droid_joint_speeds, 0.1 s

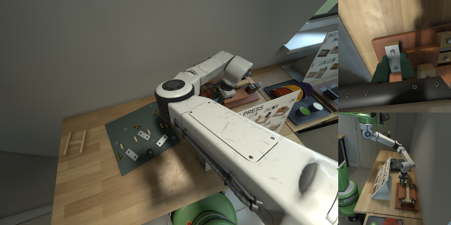R joints -25 67 99 86 -67 -80 25, 762 -191 74, 0 0 -100, 100 1 0, 27. Torso joints 578. Base. Head -17 63. Camera 503 176 619, 43 -13 -89, -29 -96 0

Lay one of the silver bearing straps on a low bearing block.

[0.02, -0.01, 0.00, -0.04, 0.01, 0.01, 0.02, 0.56, 0.000, 0.000, 0.000, 0.00, 0.00, 0.00]
